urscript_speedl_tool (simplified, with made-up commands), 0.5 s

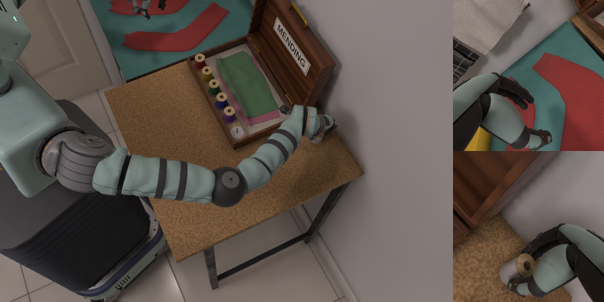R 270 1150 619, 0 100 0, 87 0 50, 34, tips 12 16 105, 18 62 106, 3 63 105. L -232 1067 1017, 1 100 0, -70 1 -71, 44, tips 13 -11 104, 17 -68 105, 3 -68 105. Base. Camera 1189, 0 90 44, 100 0 0

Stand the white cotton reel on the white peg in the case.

right: speedl(in_tool([-0.001, 0.000, 0.008, 0.00, 0.00, 0.00]), a=5)
right: rq_move(219)
right: set_thumb([0.001, 0.011, -0.004])
right: set_index([-0.002, -0.011, -0.004])
right: set_middle([0.000, -0.003, -0.003])
left: speedl(in_tool([0.000, 0.000, 0.000, 0.00, 0.00, 0.00]), a=5)
left: rq_move(114)
left: set_thumb([0.000, 0.000, 0.000])
left: set_index([0.000, 0.000, 0.000])
left: set_middle([0.000, 0.000, 0.000])
set_base([0.000, 0.000, 0.000])
